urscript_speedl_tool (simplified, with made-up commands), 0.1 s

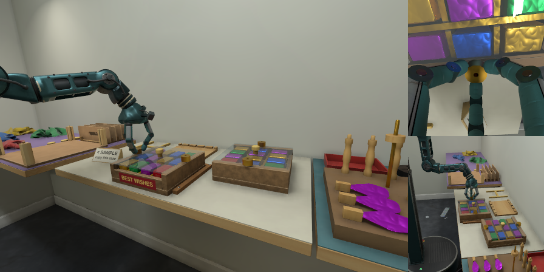R -249 177 660, 0 100 0, -90 0 -44, 24, tips 0 -20 152, 17 10 152, -18 10 152. Base. Camera 261, -1 21 98, 100 4 0

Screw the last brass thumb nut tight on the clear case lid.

speedl(in_tool([0.002, 0.001, 0.005, -0.01, -0.01, 1.82]), a=5)
rq_move(239)
set_thumb([0.000, 0.000, 0.000])
set_index([0.000, 0.000, 0.000])
set_middle([0.000, 0.000, 0.000])
set_base([0.000, 0.000, 0.00])
